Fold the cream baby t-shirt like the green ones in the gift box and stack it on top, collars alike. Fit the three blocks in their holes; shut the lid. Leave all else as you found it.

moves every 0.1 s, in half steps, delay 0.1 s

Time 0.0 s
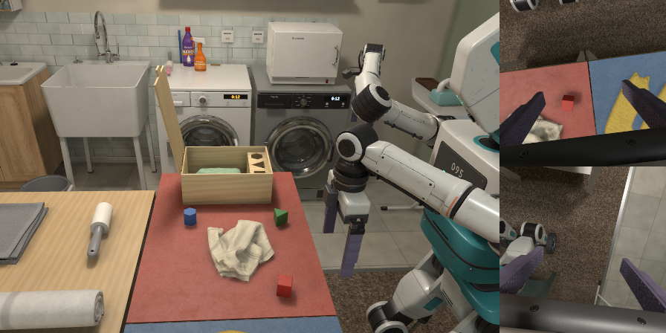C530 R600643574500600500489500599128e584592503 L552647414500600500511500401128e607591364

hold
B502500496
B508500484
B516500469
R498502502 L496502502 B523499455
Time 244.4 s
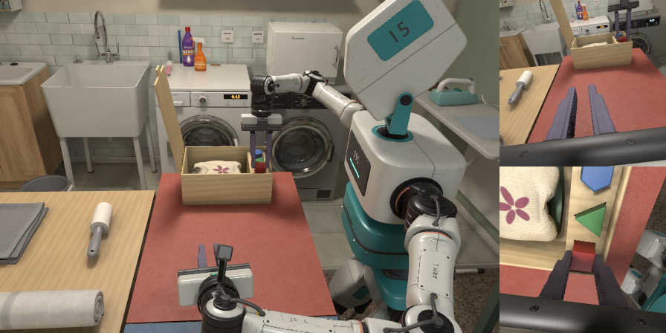C530 R511662532502598479600500509036e557612603 L482643409482531593598500519020e570625343

R500498500500500500510
R500498500500500500508
R500498500
hold
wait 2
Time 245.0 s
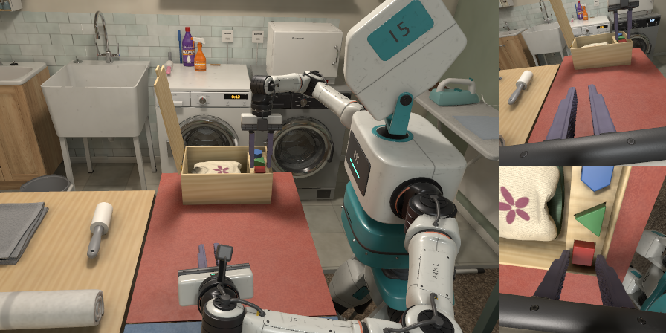C530 R511662532502598479600500509044e557612603 L482643409482531593598500519020e570625343

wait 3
R500484500500502500529
R498466500498504502500
R496458500498504502500
R494456502498506502500
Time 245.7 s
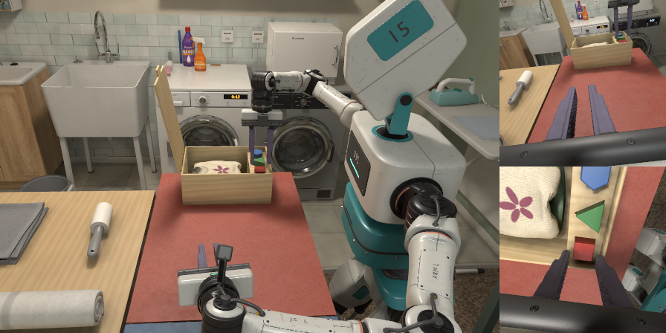C530 R511657532501598478600501507049e557611603 L482643409482531593598500519020e570625343

R490458503494510502500
R486458503492516507500
R482458501492520507500
R478458502491522507500
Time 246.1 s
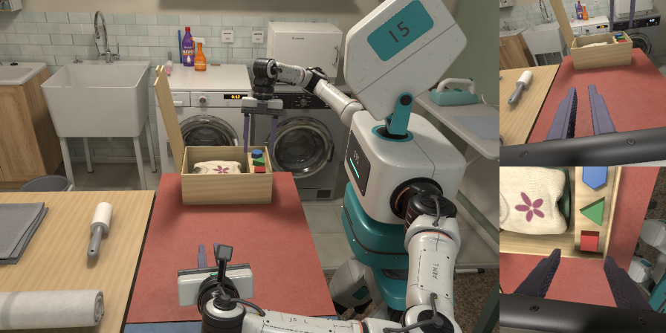C530 R508648533495597474600504497073e558609603 L482643409482531593598500519020e570625343

R472456504491524509500
R468456505489524509500
R464456505489524509500
R460456505489526511500
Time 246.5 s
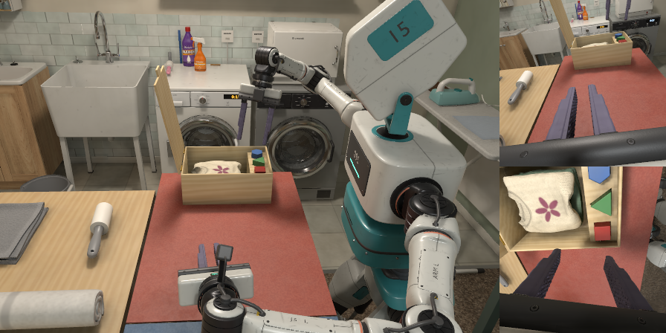C530 R502638533484594468597509479073e560608603 L482643409482531593598500519020e570625343

R458456505489528511500e508486501
R456456507489530511500
R454452508489530511500
R452450506487530511500
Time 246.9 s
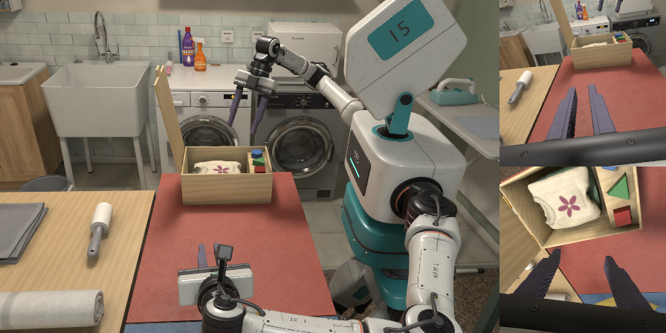C530 R493628535470589466589514457073e561605603 L482643409481531593598500519020e570625343

R454446506487530511500
R457442509487530513500
R457438509487530513500
R459436509487530511500
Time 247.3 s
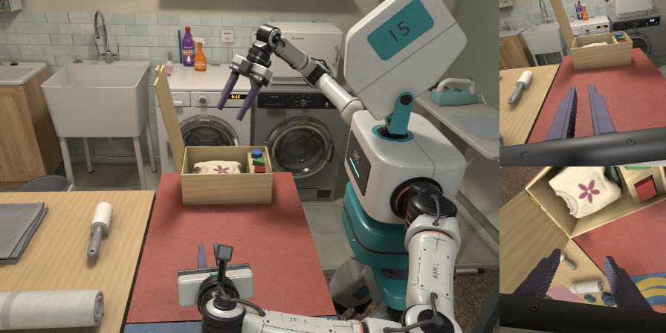C530 R483616536455582465576515437073e560602602 L482643409482531593598500519020e570625343

R457436509489530511500
R457438509489530511500
R457440509487530511500e493474485
R455442510487530511500e495474484
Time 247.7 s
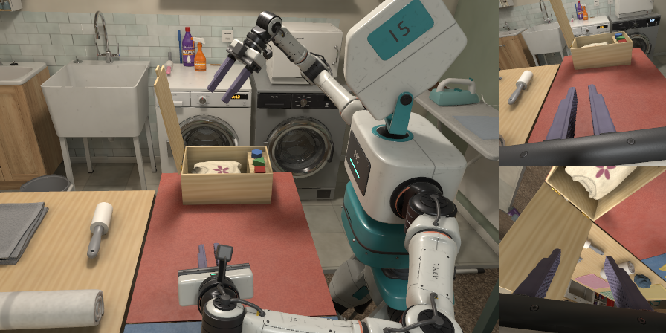C530 R473602538441575470558513420073e557598599 L482643409481531593598500519020e570625343

R455446510489528511500
R454452508489526511500
R452458506489526511500
R452462506491526511500
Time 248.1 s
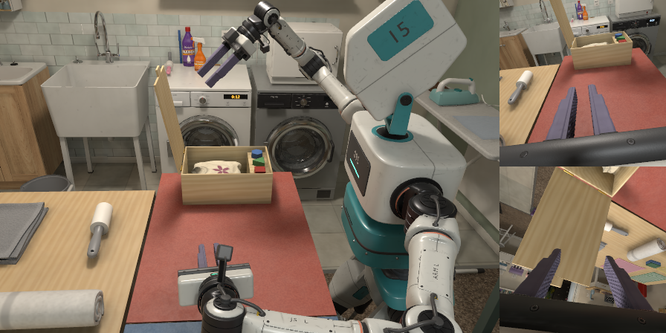C530 R463591540430568477539509408073e555592595 L482643409481531593598500519020e570625343

R452468504491524511500
R450474504493520509500
R448480502494516506500
R446484500494516506500
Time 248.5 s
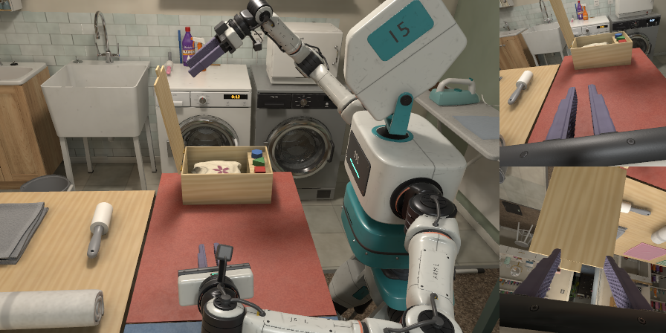C530 R452584541423562485523505403073e551589590 L482643409481531593598500519020e570625343

R446486500494514506500
R450488500494512506500
R454490500494512504500
R460492501496510504500
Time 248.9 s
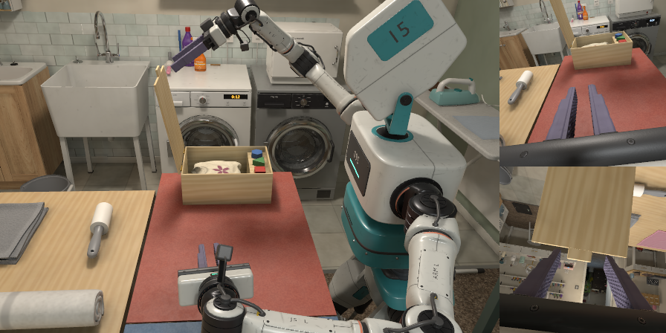C530 R441581541420559491512501401073e545586583 L482643409481531593598500519020e570625343

R476496500
hold
hold
hold
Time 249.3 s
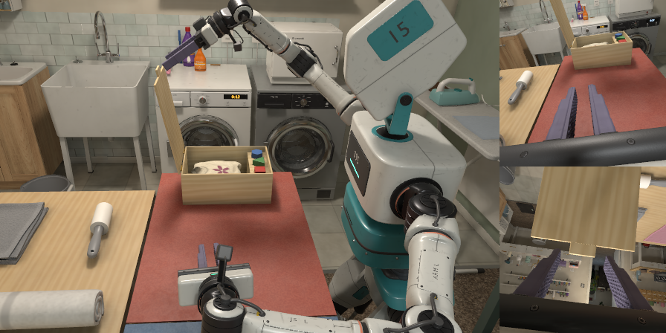C530 R437580541419557492509500400073e543586579 L482643409481531593598500519020e570625343

R496502498500500500494
R490506499
R484512499
R482514499
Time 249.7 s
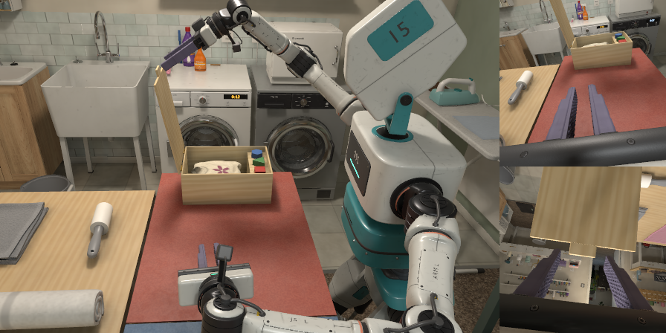C530 R435581541418557492509500400073e542586579 L482643409481531593598500519020e570625343

R480516498
R480516498500502500496
R480516498
R482514499
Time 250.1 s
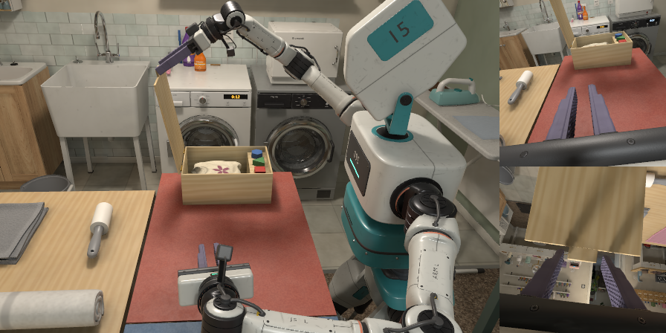C530 R431585540419558493509500400063e540587577 L482643409482531593598500519020e570625343

R484512499
R488508499
R494504498
hold
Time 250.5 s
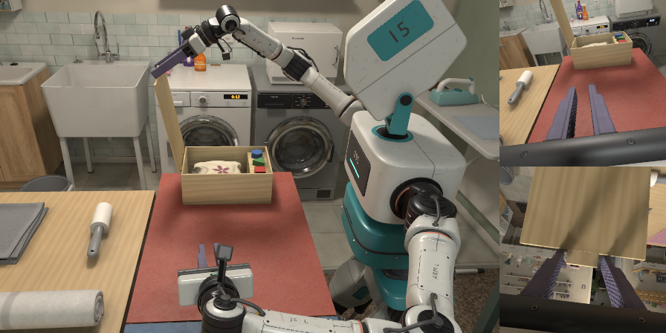C530 R428587540419558493508500400063e538588576 L482643409482531593598500519020e570625343

hold
R500500500498500502496
hold
R500500502500500500500
R500500500500500498496
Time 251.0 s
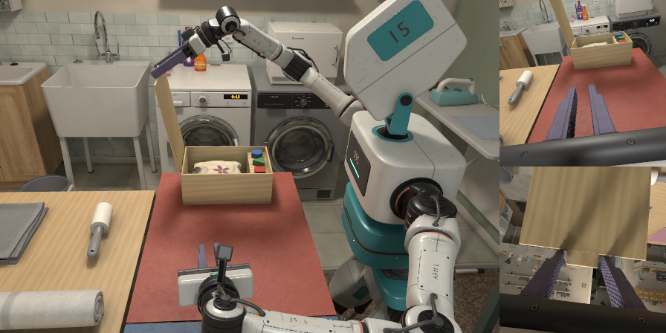C530 R428587540418557493508500400059e539589576 L482643409482531593598500519020e570625343

hold
R500500498500500500496
hold
R500498500500500500496
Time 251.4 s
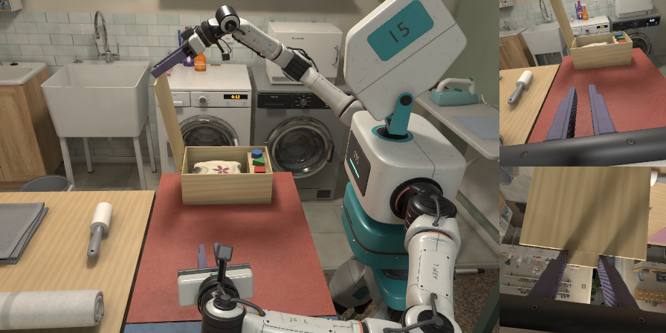C530 R428587540418557493508499400051e538588576 L482643409482531593598500519020e570625343

hold
R500498500500500500496
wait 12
R506496500500498504508
R512496499498494506500
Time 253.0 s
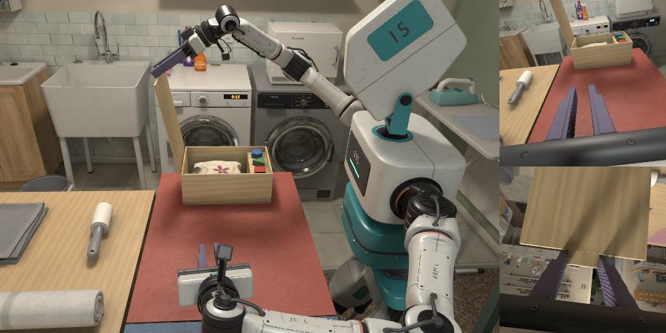C530 R428587540419558493508500400050e538588576 L482643409482531593598500519020e570625343

R514496499498492506500
R514496499498490506500
R516496499498490506500e518506527
R516496499498490506500
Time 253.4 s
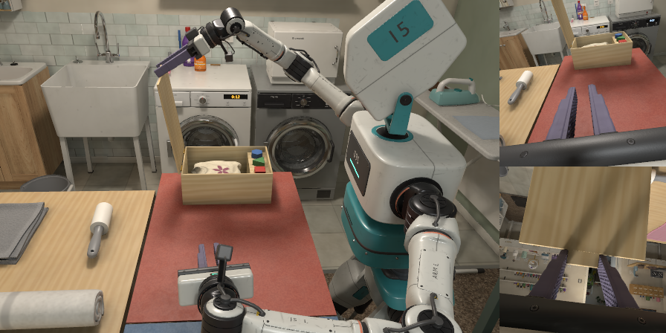C530 R430586540416554489513500401051e541590581 L482643409482531593598500519020e570625343

R516496499498488506500
R516498499498488506500
R516498499498488506500
R516498499499488508500
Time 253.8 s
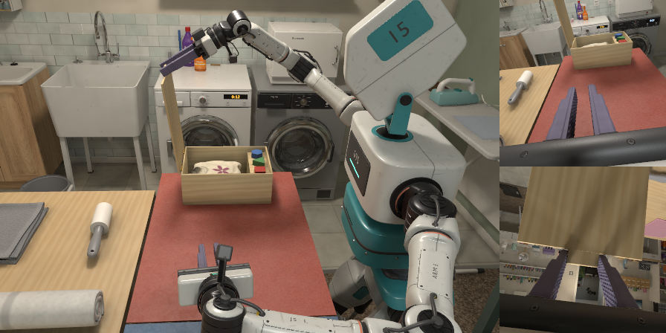C530 R434586540415549481521499402051e545593587 L482643409482531593598500519020e570625343

R516500499497488508500
R516500499499486508500
R516500499499486508500
R516500499497486508500
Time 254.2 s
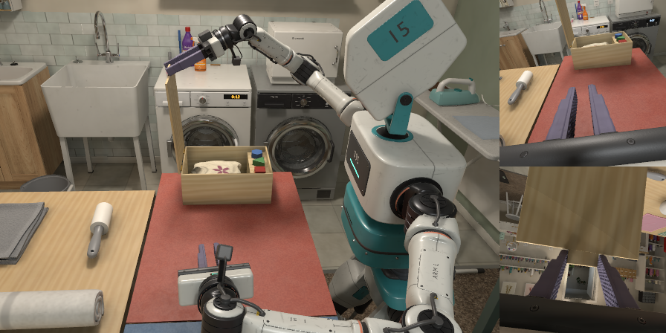C530 R437585541414543473530499405051e549597592 L482643409482531593598500519020e570625343

R518500497499486508500
R518500497499486510500
R518500497497486510500
R518500499497484510500
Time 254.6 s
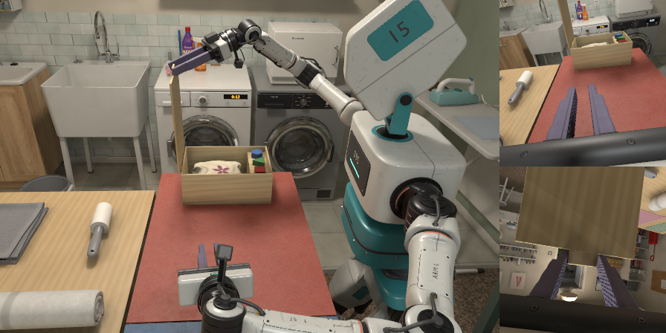C530 R441585541414536463540500408050e553602597 L482643409482531593598500519020e570625343

R518500497497484512508
R518500497497484512500
R518500497499484512508
R518500497499482512500
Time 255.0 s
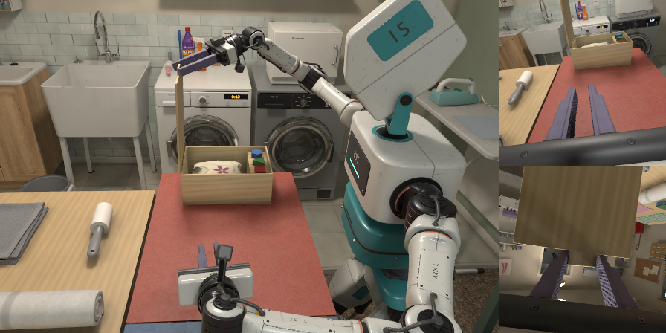C530 R445585541416527452550502413048e557608602 L482643409482531593598500519020e570625343

R518500497497482510508
R518500497497482510500
R520502496497482512508
R520502498497482512500
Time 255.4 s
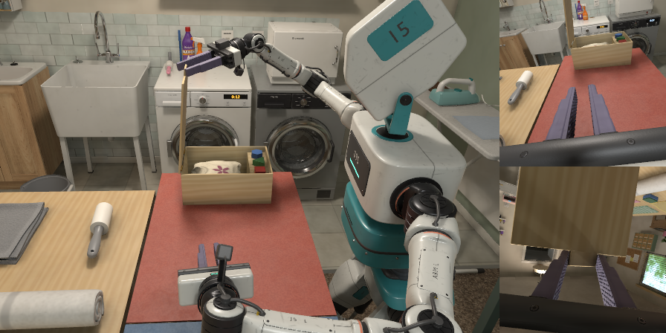C530 R449585540421519441561505421046e560612605 L482643409482531593598500519020e570625343

R520502498499482512508
R518502501499484512500
R510502501498492506497
R502500502
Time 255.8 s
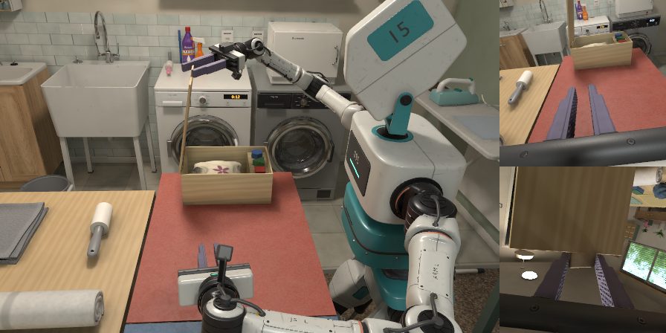C530 R453585540429510431570510429043e563617606 L482643409482531593598500519020e570625343

R500500502500500500500
hold
hold
hold
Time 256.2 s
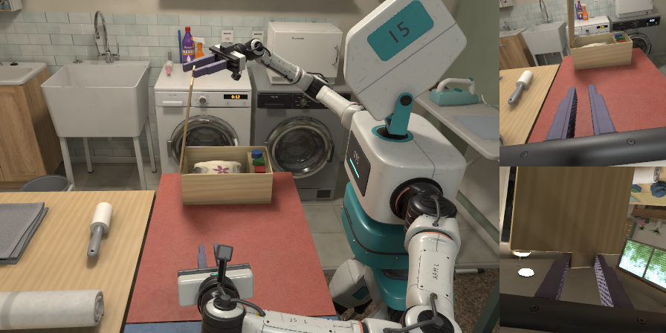C530 R454585540429510430571511430042e563618606 L482643409482531593598500519020e570625343

hold
R508502501498494504500
R518502501499486508500
R522502500499482510497
R522502498499482512500
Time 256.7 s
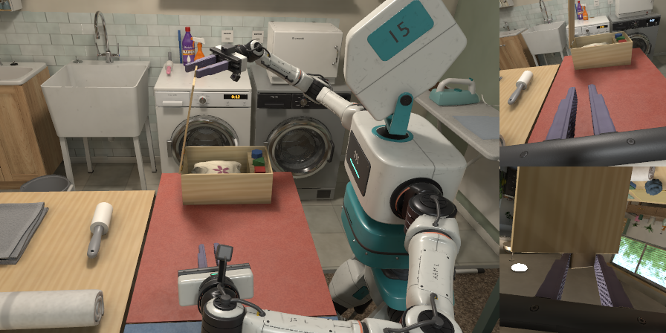C530 R456585540434506425575513435041e563619607 L482643409482531593598500519020e570625343

R520504498501482512500
R514502499
hold
hold
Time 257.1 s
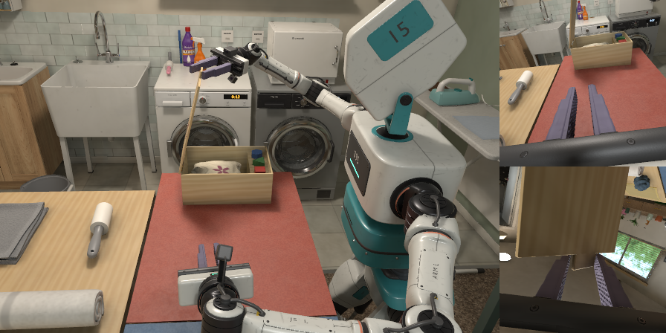C530 R460586540442503419580519443040e563622607 L482643409482531593598500519020e570625343

R502500500500496502500
R506502500500492504500
R506504500502492504500
R508504499502490504500
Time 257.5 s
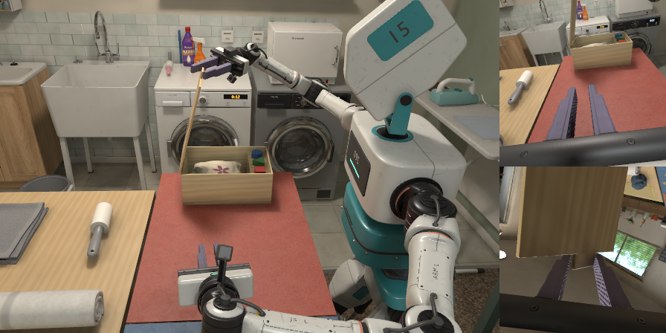C530 R461586540445502417582520446039e563622606 L482643409482531593598500519020e570625343

R510502499502490504500
R512502499502490504500
R514502499502488506500
R516504499503486508500
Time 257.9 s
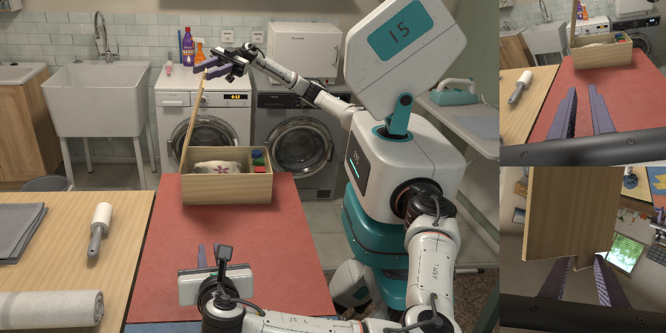C530 R463586539451502413585524453039e561623606 L482643409482531593598500519020e570625343

R516506499503486508500
R518504499503486508500
R520504498505486508500
R522506500505486508500
